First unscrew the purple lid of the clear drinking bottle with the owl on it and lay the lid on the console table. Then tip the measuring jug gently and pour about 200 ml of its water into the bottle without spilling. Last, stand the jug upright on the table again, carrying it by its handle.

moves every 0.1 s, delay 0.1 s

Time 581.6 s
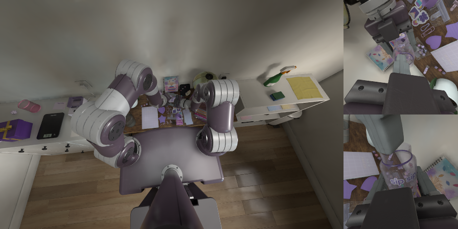C568 R490703370418531549525443578066e539618326 L492686355524582552427550454000e471570309

R501495501498503503500 L494484486
R504491504496506506500 L491479480500500500536
R507485509493511511500 L488479473
R510480513490515515500 L487482469500499499533
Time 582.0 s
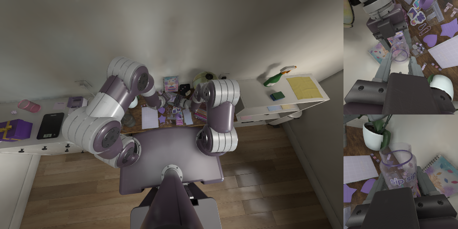C568 R492700372420527554536451579066e540617327 L488678348523582552427550453047e468563303

R512476516488519519500 L491492471497495495500
R514474518487521520500 L497504476494490491504
R514475518487520520500 L507522484489482484500
R513478516488518518500 L515536491484475479500
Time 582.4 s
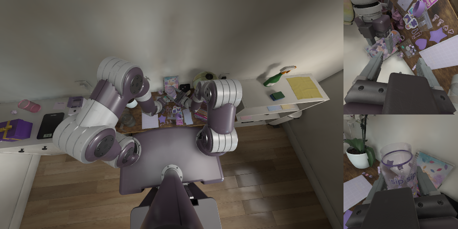C568 R497690380431518570567479571066e539612327 L487680339527583549442555439078e468563302

R510483512491513514500 L520544496480471476500
R507488507495509509500 L522547497478469476500
R503494503498504504500 L522547497477468477500
L522547496475467478500
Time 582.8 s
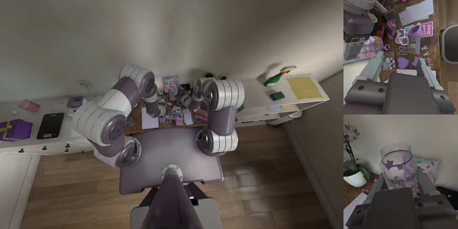C568 R500685383439515578579496562066e537609326 L496699337536586537493542409078e474580312

L520544496475469481500
R500499498500500500500 L518541497476472484500
L514531498481478488500
L509521498487485492500
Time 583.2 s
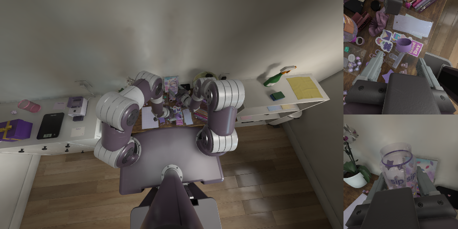C568 R501685383440516578579497562066e537608326 L504717336544587523539504408078e477596320

L505509498494492496500
hold
L500499499
R499499499
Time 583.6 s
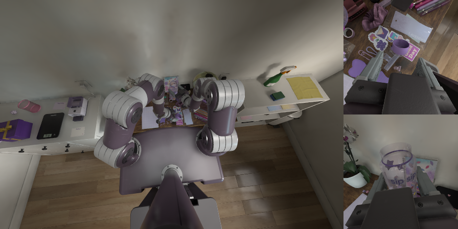C568 R501685383439516578579497562066e537608326 L505718336545587522544500410078e478598321

L500500500
L501503501
L504507501
L508514502
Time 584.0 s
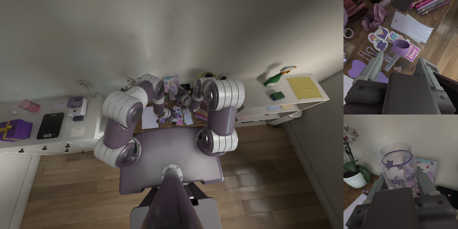C568 R500685383440516578579497562066e537608326 L506720336545587522543500410078e479600321

L511519504
L512523505
L513523506500500499500
L511522505
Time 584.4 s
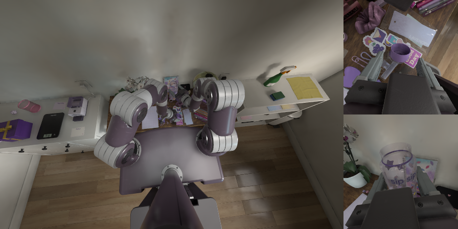C568 R500685383440516578579497562066e537608326 L511730338545587522543500410078e482610321

L510519504
L509516503
L507513503
L505509502
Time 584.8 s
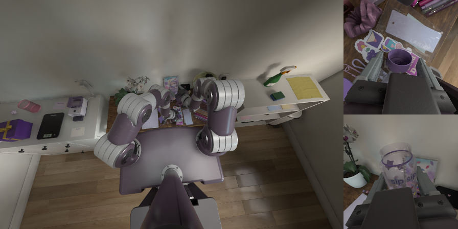C568 R500685383440516578579497562066e537608326 L515737340545587521543500410078e484618321

L503506501
hold
hold
hold
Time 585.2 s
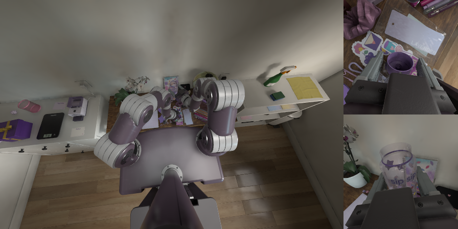C568 R500685383439516578579497562066e537608326 L515739341545587522543500410078e484619321

L500499499500500500460
L500499499500500500460
L499499499500500500460
L499500499500500500490
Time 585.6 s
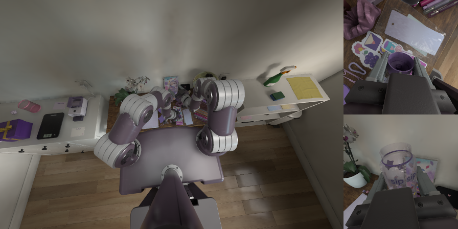C568 R500685383439516578579497562066e537608326 L515739341545587521543500410056e484619321

L499500499500500500490
L500500499500500500490
hold
hold
